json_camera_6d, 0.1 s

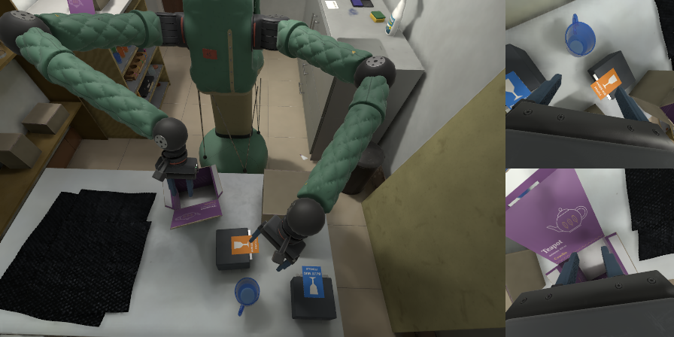R -222 74 789, -3 79 61, -100 -4 1, 42. L 41 243 722, -40 63 67, -71 -68 21, 100. Base. Camera 1657, 1 -57 -82
{"right": {"position": [-0.222, 0.074, 0.789], "rotation": [-0.031, 0.613, -0.790, -0.999, -0.039, 0.009], "gripper": 0.042}, "left": {"position": [0.041, 0.243, 0.722], "rotation": [-0.588, 0.388, -0.710, -0.705, -0.676, 0.214], "gripper": 0.100}, "base": [0.000, 0.000, 0.000]}

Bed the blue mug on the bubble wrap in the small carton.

{"right": {"position": [-0.274, 0.095, 0.778], "rotation": [-0.031, 0.642, -0.766, -0.999, -0.040, 0.007], "gripper": 0.042}, "left": {"position": [0.023, 0.268, 0.714], "rotation": [-0.514, 0.493, -0.702, -0.810, -0.548, 0.209], "gripper": 0.100}, "base": [0.000, 0.000, 0.000]}
